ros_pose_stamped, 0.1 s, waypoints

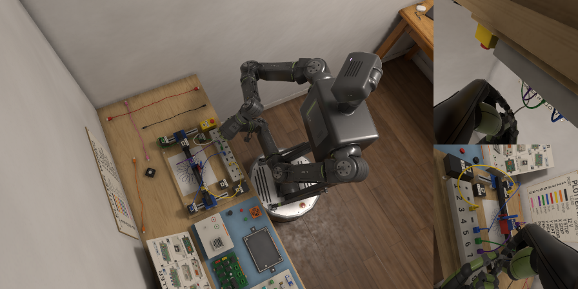R 459 -92 151, 29 -36 -89, 67 73 -7, 0, tips 15 36 124, 16 57 126, 6 44 65, -10 40 58, -21 40 53. L 457 -98 132, 61 64 47, -71 70 -2, 1, tips 15 -36 124, 16 -59 125, 7 -45 63, -10 -43 56, -22 -42 51. Base. Camera 627 468 1424, -9 -37 -92, -99 17 3
right_pose: {position: {x: 0.4589, y: -0.0918, z: 0.1513}, orientation: {x: 0.344, y: 0.908, z: -0.119, w: 0.207}}
right_gripper: {position: 0.0000}
right_thumb: {thumb_x: 0.0152, thumb_y: 0.0360, thumb_z: 0.1245}
right_index: {index_x: 0.0158, index_y: 0.0574, index_z: 0.1256}
right_middle: {middle_x: 0.0065, middle_y: 0.0443, middle_z: 0.0651}
right_ring: {ring_x: -0.0099, ring_y: 0.0405, ring_z: 0.0577}
right_little: {little_x: -0.0213, little_y: 0.0403, little_z: 0.0525}
left_pose: {position: {x: 0.4565, y: -0.0982, z: 0.1318}, orientation: {x: -0.209, y: 0.471, z: 0.326, w: 0.792}}
left_gripper: {position: 0.0006}
left_thumb: {thumb_x: 0.0154, thumb_y: -0.0364, thumb_z: 0.1241}
left_index: {index_x: 0.0158, index_y: -0.0588, index_z: 0.1253}
left_middle: {middle_x: 0.0067, middle_y: -0.0451, middle_z: 0.0625}
left_ring: {ring_x: -0.0098, ring_y: -0.0430, ring_z: 0.0556}
left_little: {little_x: -0.0219, little_y: -0.0419, little_z: 0.0508}
base: {forward: 0.0000, left: 0.0000, turn_left: 0.000}

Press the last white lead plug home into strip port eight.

right_pose: {position: {x: 0.4590, y: -0.0921, z: 0.1509}, orientation: {x: 0.342, y: 0.908, z: -0.116, w: 0.212}}
right_gripper: {position: 0.0002}
right_thumb: {thumb_x: 0.0170, thumb_y: 0.0536, thumb_z: 0.1186}
right_index: {index_x: 0.0190, index_y: 0.0395, index_z: 0.1190}
right_middle: {middle_x: 0.0065, middle_y: 0.0453, middle_z: 0.0626}
right_ring: {ring_x: -0.0104, ring_y: 0.0409, ring_z: 0.0569}
right_little: {little_x: -0.0210, little_y: 0.0407, little_z: 0.0512}
left_pose: {position: {x: 0.4567, y: -0.0972, z: 0.1317}, orientation: {x: -0.209, y: 0.471, z: 0.326, w: 0.792}}
left_gripper: {position: 0.0072}
left_thumb: {thumb_x: 0.0152, thumb_y: -0.0309, thumb_z: 0.1239}
left_index: {index_x: 0.0158, index_y: -0.0622, index_z: 0.1252}
left_middle: {middle_x: 0.0067, middle_y: -0.0446, middle_z: 0.0670}
left_ring: {ring_x: -0.0099, ring_y: -0.0415, ring_z: 0.0596}
left_little: {little_x: -0.0214, little_y: -0.0404, little_z: 0.0538}
base: {forward: 0.0009, left: 0.0000, turn_left: 0.000}
